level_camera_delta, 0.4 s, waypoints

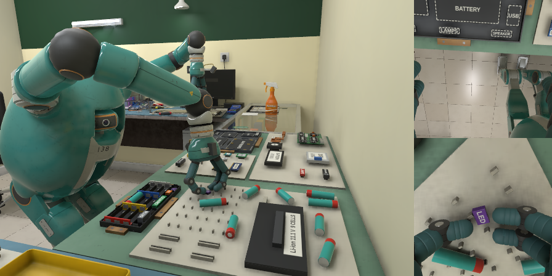R 0 316 699, 10 98 -14, 80 1 60, 18, tips 0 -18 129, 12 17 131, -12 17 130. L -42 123 1237, 0 100 0, -29 0 -96, 126, tips 0 75 145, 12 -74 147, -12 -74 147. Base. Camera 327, 0 24 97, 100 2 0

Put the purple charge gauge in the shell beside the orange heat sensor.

R501501499500500500499t500503500i500498500m500498500
